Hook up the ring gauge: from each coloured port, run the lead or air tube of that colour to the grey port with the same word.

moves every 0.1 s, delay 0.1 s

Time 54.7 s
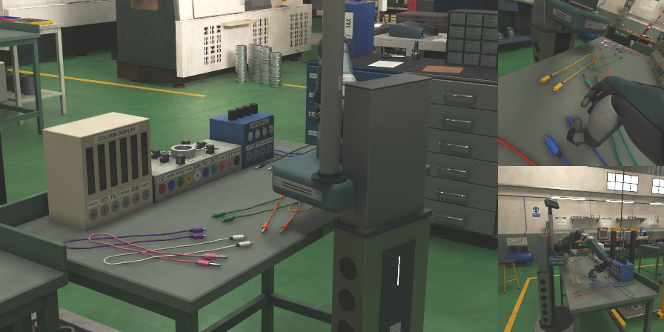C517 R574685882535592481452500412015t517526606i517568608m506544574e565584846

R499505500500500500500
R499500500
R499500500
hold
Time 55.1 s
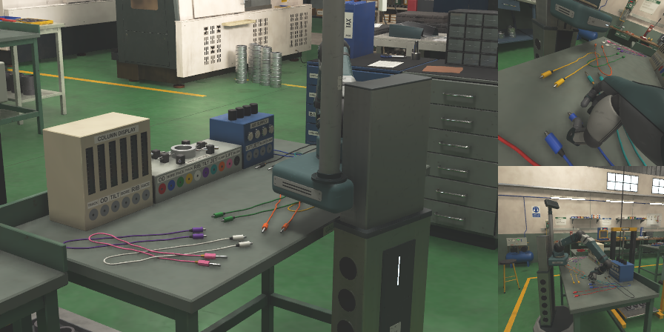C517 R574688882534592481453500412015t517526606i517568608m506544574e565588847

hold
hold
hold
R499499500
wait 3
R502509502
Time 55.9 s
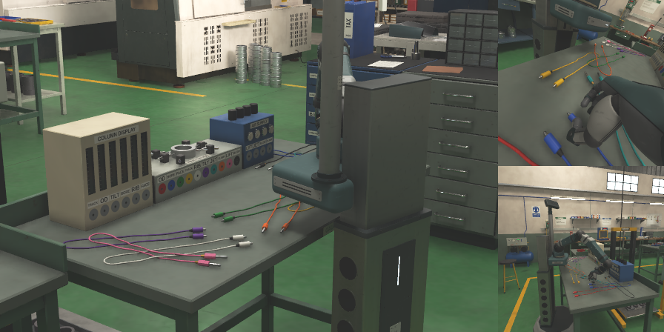C517 R574687882535592481453500412015t517526606i517568608m506544574e565587847

R504518504
R503520503
R501517501
R499510500
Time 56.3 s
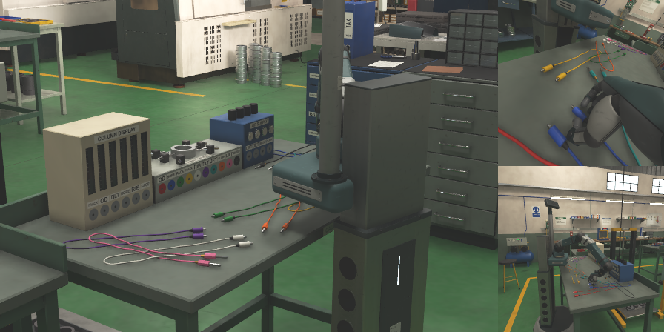C517 R575693883534592481452500412015t517526606i517568608m506544574e566592849

hold
hold
R500502499500500500500t500505500i500495500
hold
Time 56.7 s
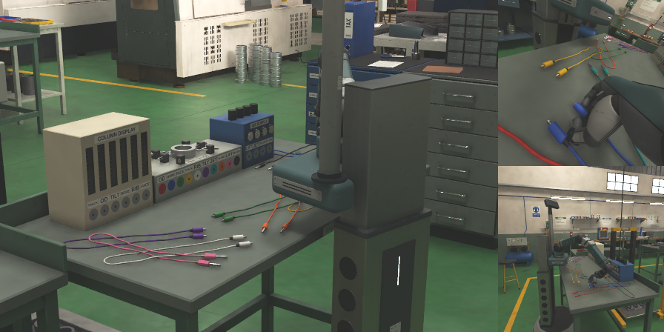C517 R574695883534592481452500412014t518526606i518567607m506544574e566594850

hold
R500502500i500496500
Ri500496501
Rt499502501i500496501
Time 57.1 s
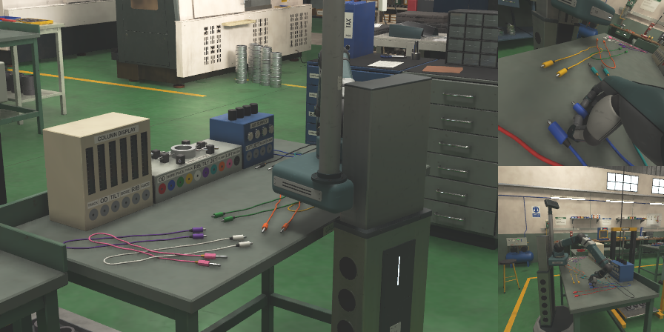C517 R575695883534592482452500412008t518531606i518563607m506544574e566594850

Rt499503501i500496501
Rt499504500i500495500
Rt500504498i501496498
Rt501513493i503488492m500500497
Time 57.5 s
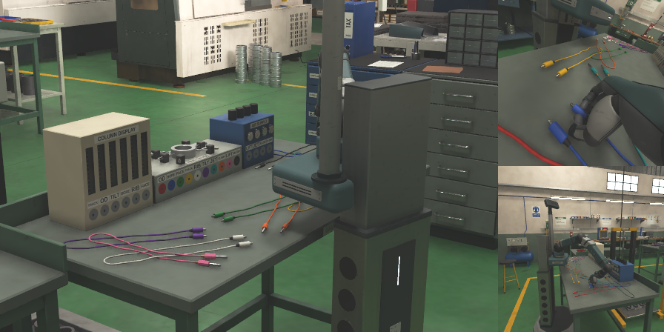C517 R575695883534592482452500412004t518532607i518559608m506544574e566594850

Rt503521487i505481486
Rt503522486i504480485m500500497
Rt503522487i503478485m500500497
Rt503521488i504479486m500500497
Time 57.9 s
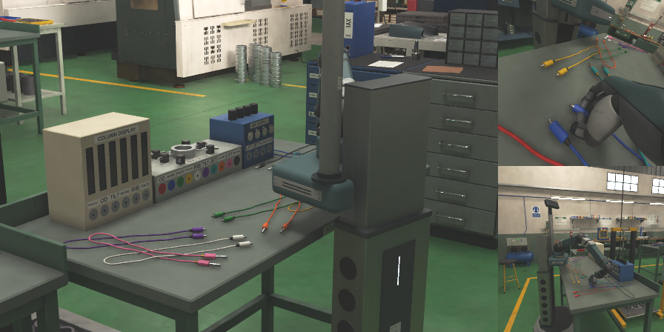C517 R575696883534592481452500412000t517536604i519557606m506544571e566594850

Rt504521488m500500497
Rm500500497
hold
R500499499m500500497
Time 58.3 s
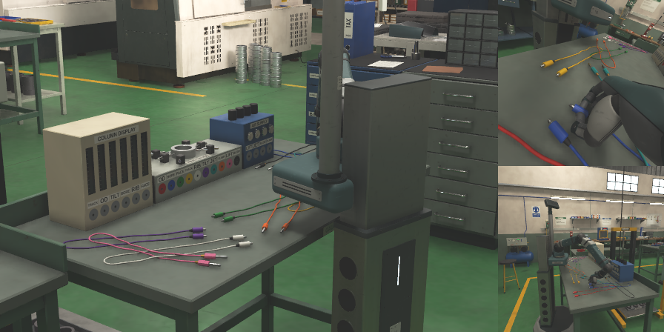C517 R575695883534592481452500412000t517537604i519557607m506544568e566594850

R500489499
R500478500t504519488i504479486m500500497
R499472500t503516491i503483489m500500497
R499474500t503512494i503486492
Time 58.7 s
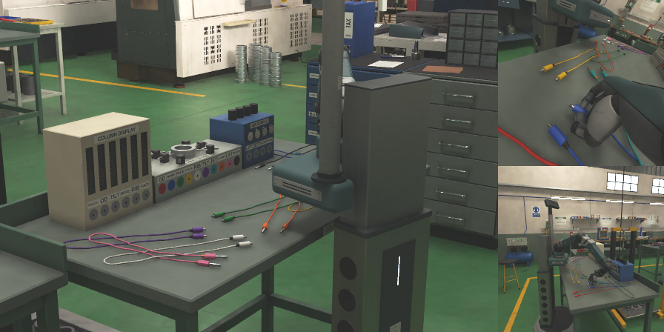C517 R575691883534592481452500412000t517536605i519557607m506544564e566591849

R500484500t502508497i502489494m500501498
hold
Rt502509496m500501500
hold
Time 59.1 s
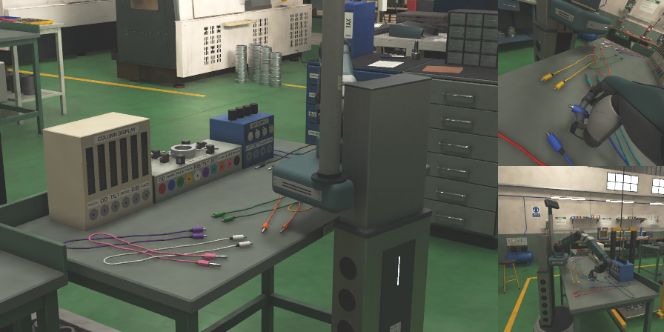C517 R575684883534592482452500412001t518535605i520557608m506545562e566586847

hold
hold
R498485500501502498500
R495470500502505494500
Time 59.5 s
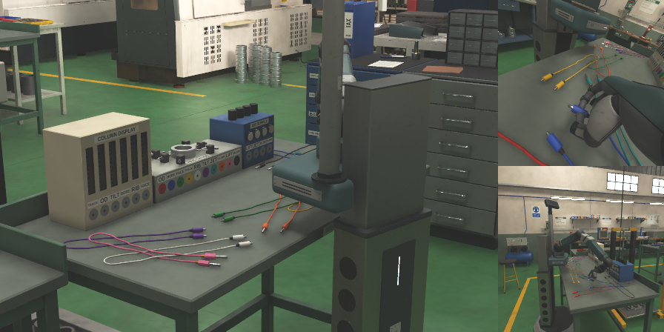C517 R575684883534592481452500412001t518535605i521557608m506545562e566586847

R490459500504512487500
R485456501507519481500t503510495i500488492
R481458502508523478500t503513494i501486490m500500501
R480462502509525478500t504515492i501483488
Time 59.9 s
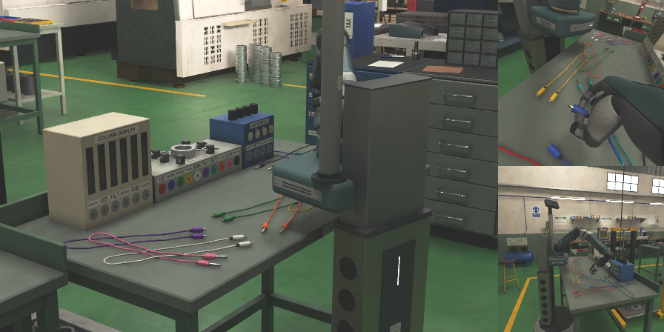C517 R571668884547586480439515422001t518535605i522557608m506545562e563576841

R480471502509525480500t504518490i501482486
R479478501510526481500t504520489i504480486
R476485501510527482500t503522487i505479485
R475491500510528483500
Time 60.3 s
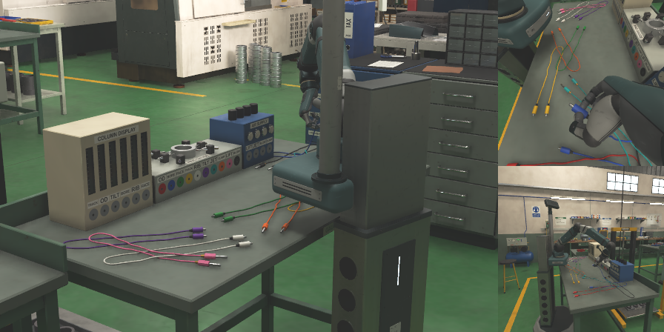C517 R562654884563572470425546452000t519536605i519557607m506545563e558568835

R475497500510528484500i505479484
R475499500511528486500
R476500499511529487500
R476500498511530488500
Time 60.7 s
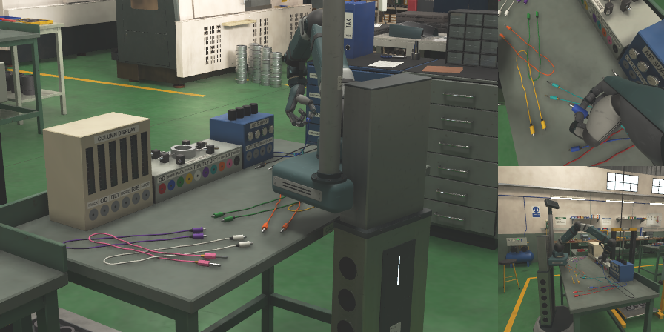C517 R550651883564562454428569493000t519536605i519557607m506545563e553565832

R476500497511530489500
R477500496511531491500
R477499496511531492500
R478499494510531493500
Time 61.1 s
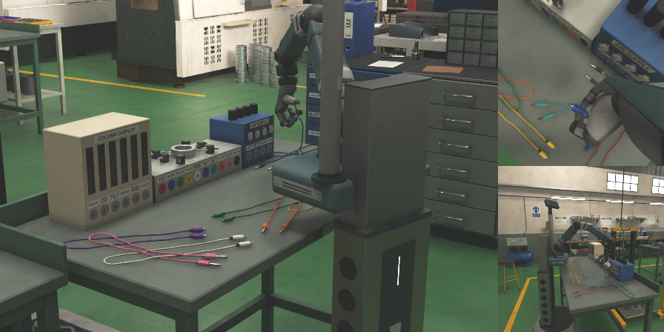C517 R539651881549561438446577534000t519536605i519557607m506545563e550561827

R478499493510532494500
R477499492511532495500
R478499491510532497500
R478498490510532498500
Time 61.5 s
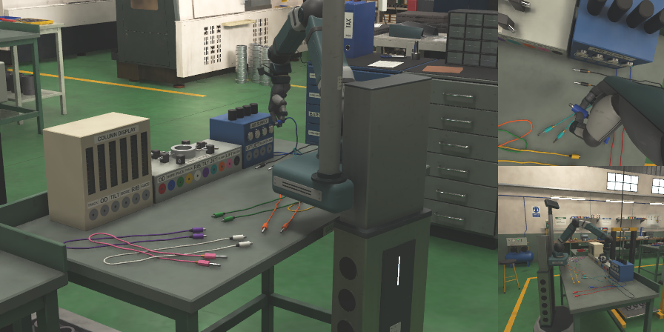C517 R527651878523568430477573564000t519536605i519557607m506545563e548556821

R478499489509533499500
R477499487509533500500
R475500485509533502500t503520489i505480485
R472501482509533503500t503516492i504483488m500500499
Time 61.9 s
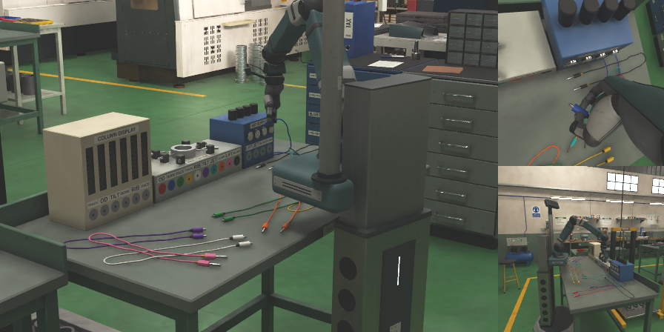C517 R516651874492577437514564576000t519536605i519557607m506545563e548550811

R467503477508532505500t502512494i503486491m500501498
R463506473507530506500t502508497i502490494
R460509469505526507500
R460511467504520508500m500499501
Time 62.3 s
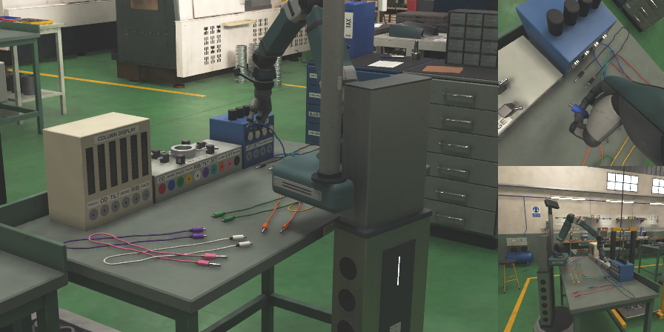C517 R501653865461582458544557569001t519535605i519557607m506546561e547545800

R461513465503514507500t502512495i503488492
R463514464502509506500t502515492i503486490
R464516463501504505500t502517490i504484488
R465517461500501504500t502519489i504482486
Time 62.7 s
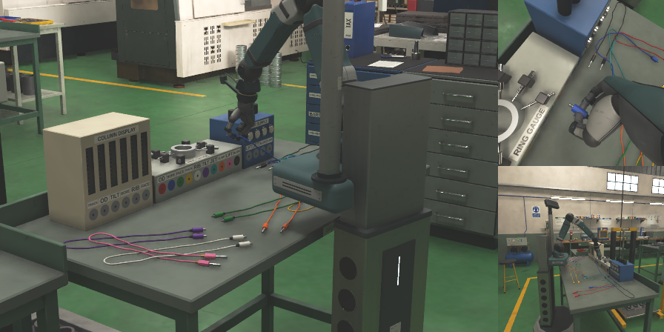C517 R484658851445579472553559561001t519535606i519557607m506545562e543543794

R467517459500499504500t503521488i505480485
R469517458500499504500t503522487i505479484
R471517456499499504500
R473516455499499504500t503521488
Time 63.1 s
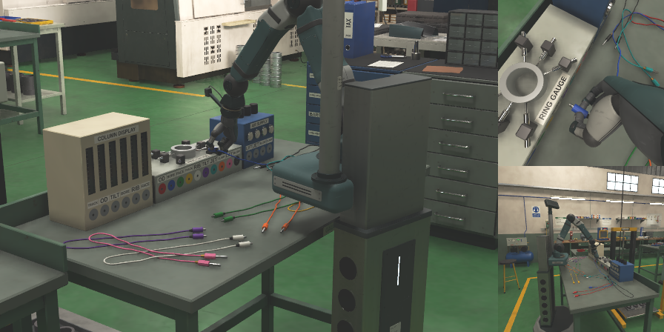C517 R470666834440575472550562561000t519536605i519557607m506545562e537545791

R476517453499499504500
R478518453499499505500
R479519455498499504500
R480521461498499503500
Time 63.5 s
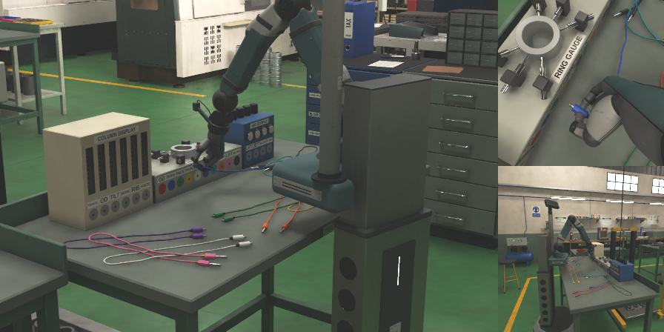C517 R459673815436570470545566560000t519536605i519557607m506545562e529547787

R481524478499499502500
R482525496
R483519507
R485511510t503520489i505480485
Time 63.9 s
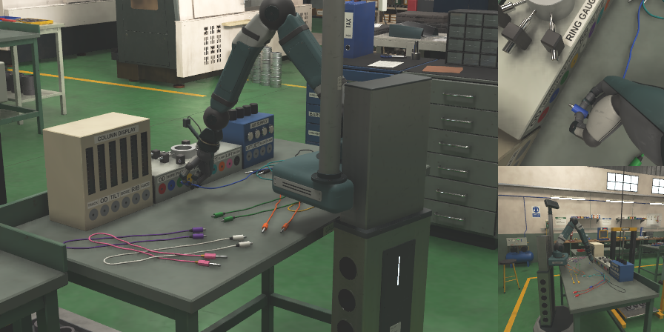C517 R451683805434568468542569560000t519536605i519557607m506545562e518553786

R491505507t502518491i504482487
Rt502514494i503485490m500501499
Rt501510496i502488493
Rt502508497i502490494
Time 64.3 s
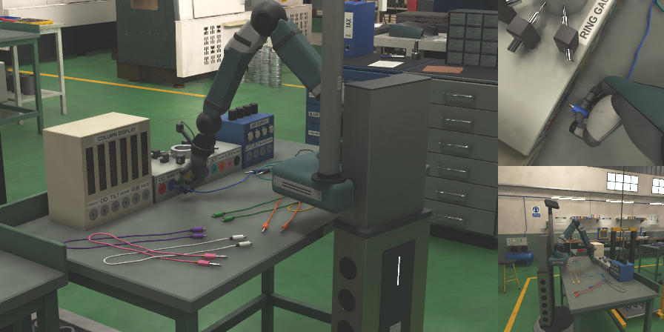C517 R447686808434568468542568560000t519536605i519557607m506545562e514556788

Ri501489493
hold
Ri498489492m500499501
hold
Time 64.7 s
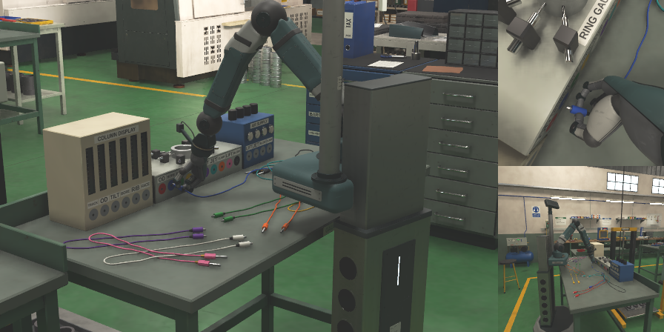C517 R447686808434568468542568560000t518535606i527555607m506546561e514556788

hold
hold
Rt503510495i502490494
hold
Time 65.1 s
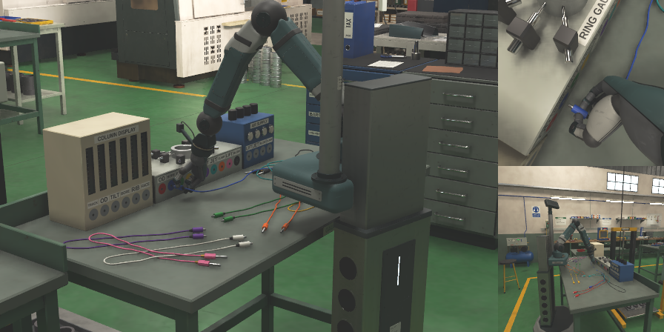C517 R447686808434568468542568560001t519534606i519556607m506545562e514556788

hold
hold
R498501503501498500500
R496501506502496500500
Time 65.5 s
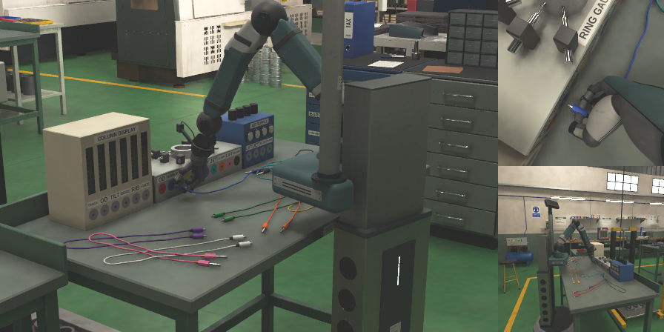C517 R447686808434568468542568560001t520534606i521556607m506545562e514556788

R495501507
R495500505501499500500
R497500503
hold
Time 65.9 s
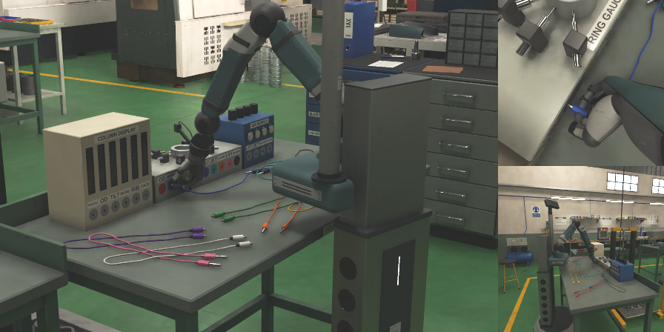C517 R445687810435569467540567563001t520534606i521557607m506545562e513557790

Rt502512495i500487491
Rt503515493i501485489
R498499501t503519490i502482486
R497499502500502501500t504521488i503481485
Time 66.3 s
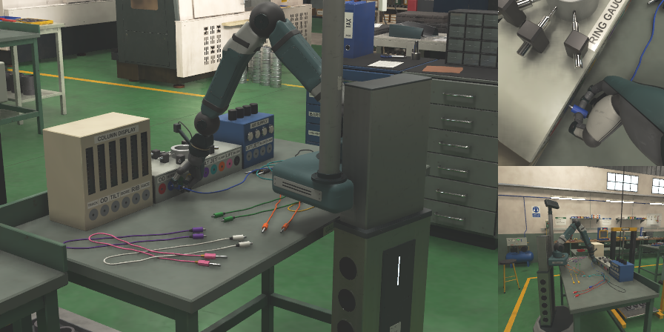C517 R445687810435569467539567563001t519535606i520557607m506545562e513557790

R495500503499504501500t504523487i505480485
R493500505499504501500i505480485
R491500506
R490500507500501501500
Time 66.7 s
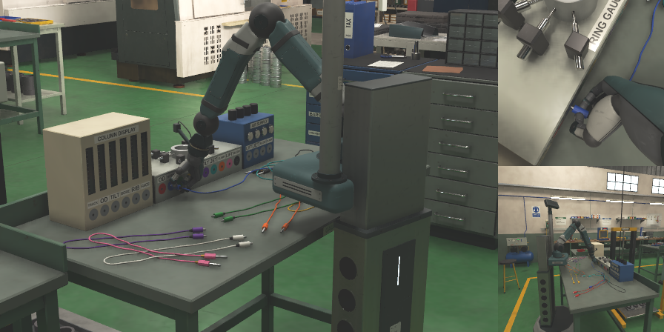C517 R444687811434568469541568560000t518535605i519556606m506545562e512558790

R489499507500501501500
R489499506t505522486i505480486
hold
hold
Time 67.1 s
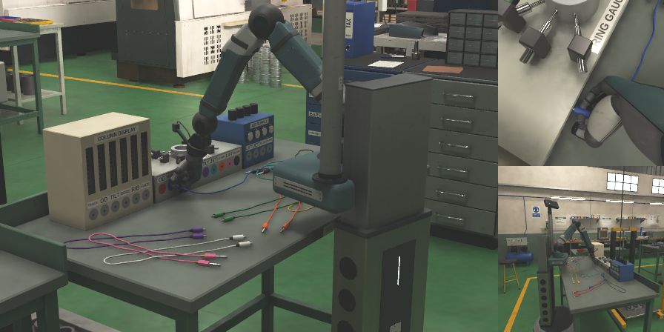C517 R443687812433568469542568560000t515536605i519556606m506545562e512559791

R490500505
R490501506
hold
R490501505
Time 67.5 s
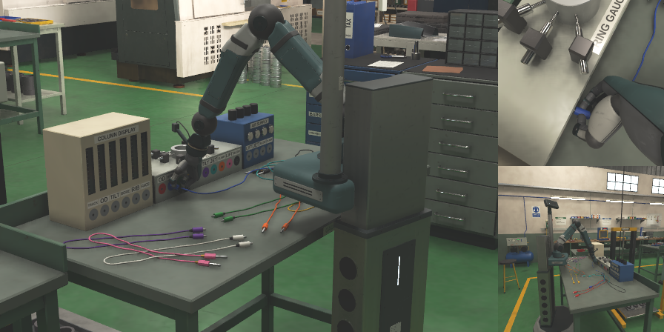C517 R442687812433568470542568560000t514536605i519556606m506545562e511559791

hold
hold
R495500502t506517491i504484490
R499500500t502506497i501494497
R500500500t500499500i500501500
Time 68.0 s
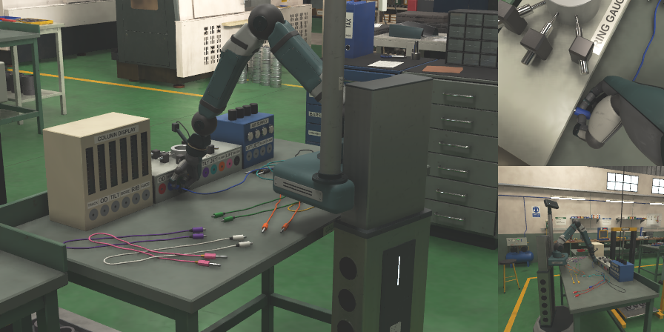C517 R442687813433567470542568560000t513536605i519556607m506545562e512559791

R500500499t500497500i500503500
R500501499t500495499i500505499
R500501498t502492500i499509500m500499505
Rt504492500m500498507
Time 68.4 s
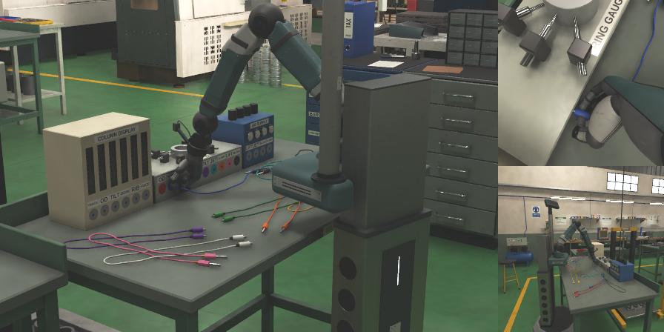C517 R443687813432567470542569560005t512532606i519559607m506545562e512558791

Rt504496501m500498508
Rt503501500m500500506
R500500499m500501505
hold
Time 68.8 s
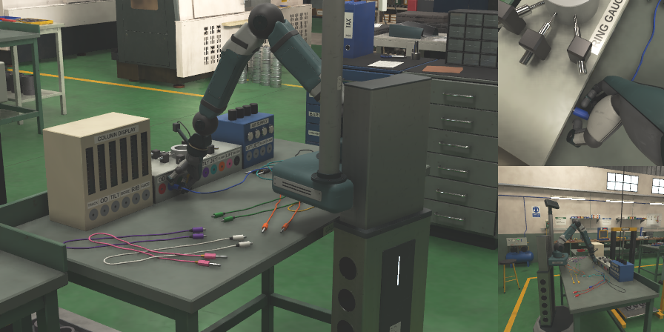C517 R443687812433567470541569560014t517525606i518567607m506543571e512558790

Rt500501500m500500503
hold
hold
Rm500501502
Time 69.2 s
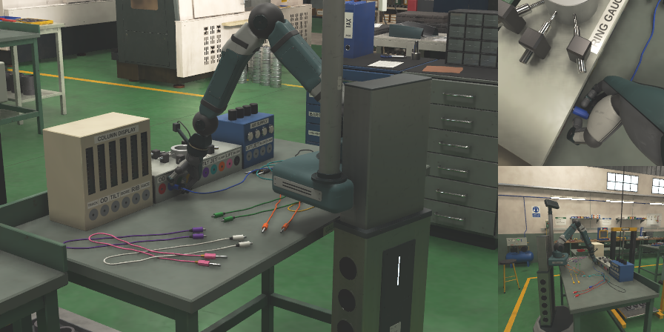C517 R443687812433567469541569560013t517527606i518567607m506543573e512558790

R504497501t500499500
R513490503
R522480501501500500500
R529473493m500500499
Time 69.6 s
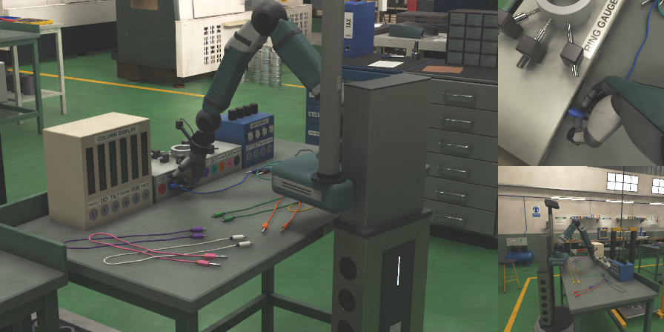C517 R447684813433568470542568560014t517527606i518567607m506544575e514556790

R530470494501494497500
R529472504503485492500
R525477516504477489500
R521482525504472487500
